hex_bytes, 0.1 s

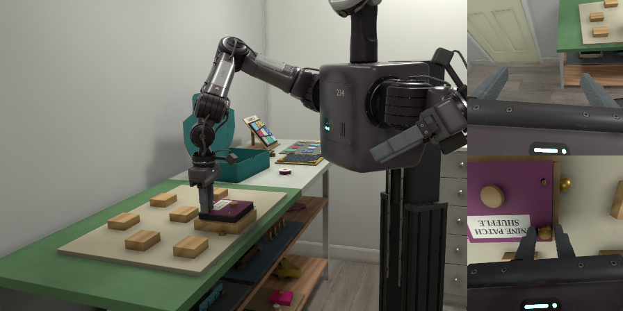R -94 412 1288, 0 100 0, -35 0 -94, 27. L 226 159 727, -85 49 19, 34 23 91, 110. Base. Camera 491, -1 20 98, 100 5 0

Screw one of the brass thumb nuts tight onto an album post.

800800800800800800FF0800800800800800800000800800800
